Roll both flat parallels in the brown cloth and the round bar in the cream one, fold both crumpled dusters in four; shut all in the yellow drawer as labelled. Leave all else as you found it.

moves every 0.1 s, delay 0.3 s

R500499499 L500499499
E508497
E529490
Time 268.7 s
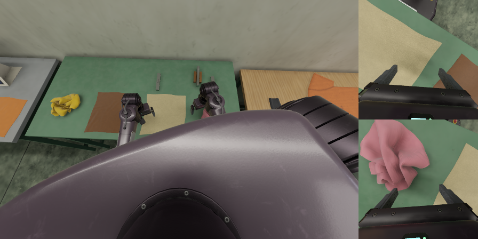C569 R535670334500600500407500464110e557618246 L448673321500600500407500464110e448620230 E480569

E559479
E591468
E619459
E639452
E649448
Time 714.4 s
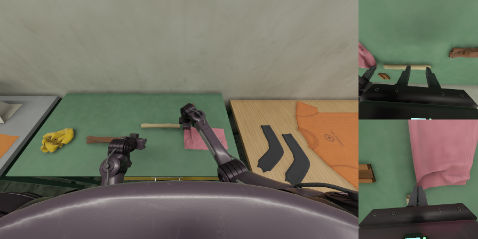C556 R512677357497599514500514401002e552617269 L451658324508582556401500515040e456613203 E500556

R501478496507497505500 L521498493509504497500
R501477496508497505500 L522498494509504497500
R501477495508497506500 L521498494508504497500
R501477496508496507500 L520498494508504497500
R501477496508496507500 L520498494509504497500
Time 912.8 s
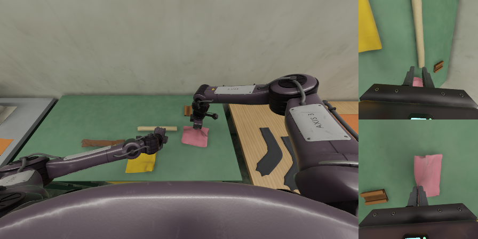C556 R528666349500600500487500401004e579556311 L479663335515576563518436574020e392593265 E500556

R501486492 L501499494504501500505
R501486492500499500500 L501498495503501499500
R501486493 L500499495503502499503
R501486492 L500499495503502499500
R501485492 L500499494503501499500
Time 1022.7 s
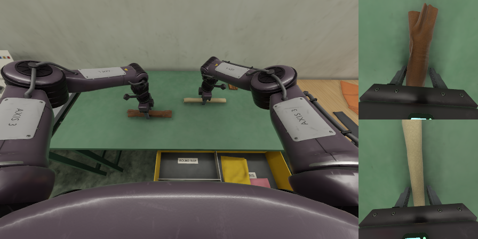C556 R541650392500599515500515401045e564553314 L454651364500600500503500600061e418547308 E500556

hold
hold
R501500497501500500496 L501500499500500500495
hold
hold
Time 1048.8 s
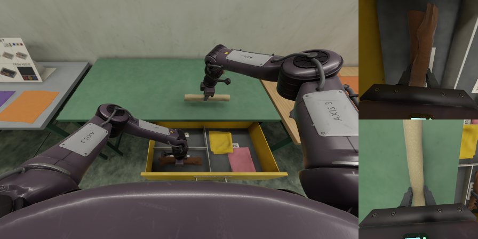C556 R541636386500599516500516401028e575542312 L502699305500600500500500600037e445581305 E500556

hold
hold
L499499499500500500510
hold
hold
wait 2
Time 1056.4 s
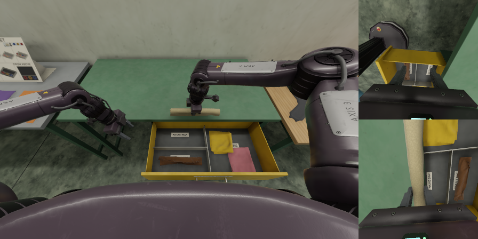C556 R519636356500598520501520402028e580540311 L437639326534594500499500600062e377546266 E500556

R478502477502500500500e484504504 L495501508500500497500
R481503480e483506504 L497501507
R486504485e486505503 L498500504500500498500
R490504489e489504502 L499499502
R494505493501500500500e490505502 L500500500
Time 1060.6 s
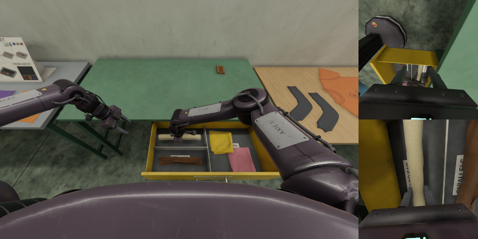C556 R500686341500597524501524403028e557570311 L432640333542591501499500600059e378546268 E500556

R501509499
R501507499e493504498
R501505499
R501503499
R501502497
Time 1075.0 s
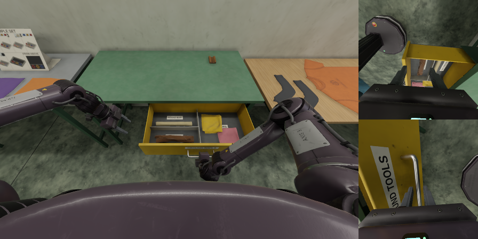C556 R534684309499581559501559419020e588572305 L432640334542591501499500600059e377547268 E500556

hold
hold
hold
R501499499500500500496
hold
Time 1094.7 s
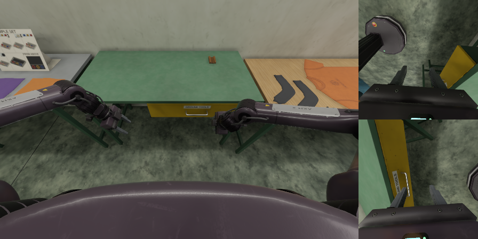C556 R553648346499587550501550413060e618553285 L432640334542591501499500600059e377547268 E500556

done
